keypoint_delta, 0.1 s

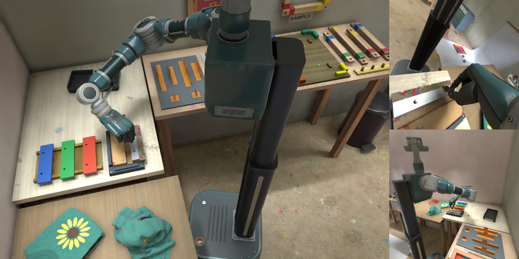R -254 907 705, 10 99 -7, 85 -12 -51, 0, tips 15 39 124, 16 54 125, 6 45 63, -10 43 56, -22 41 51. Base. Camera 1005, -1 77 64, 100 1 0

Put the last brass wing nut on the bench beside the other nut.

R483501549496501501499500489t501509497i501492497m500499500r500500500l500500500 B500500500
